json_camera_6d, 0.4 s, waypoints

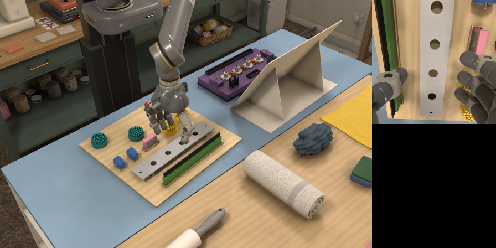R -39 20 1306, 4 76 64, -71 -43 56, 72, tips 0 -50 176, 30 45 178, 0 45 178, -30 45 178. Base. Camera 1808, -4 -77 -64
{"arm": {"position": [-0.039, 0.020, 1.306], "rotation": [-0.701, 0.482, -0.526, -0.712, -0.430, 0.556], "gripper": 0.072, "thumb": [0.000, -0.050, 0.176], "index": [0.030, 0.045, 0.178], "middle": [0.000, 0.045, 0.178], "ring": [-0.030, 0.045, 0.178]}, "base": [0.000, 0.000, 0.000]}

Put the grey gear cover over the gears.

{"arm": {"position": [-0.039, 0.029, 1.313], "rotation": [-0.702, 0.477, -0.529, -0.711, -0.425, 0.560], "gripper": 0.069, "thumb": [0.000, -0.047, 0.176], "index": [0.030, 0.046, 0.178], "middle": [0.000, 0.045, 0.178], "ring": [-0.030, 0.045, 0.178]}, "base": [0.000, 0.000, 0.000]}
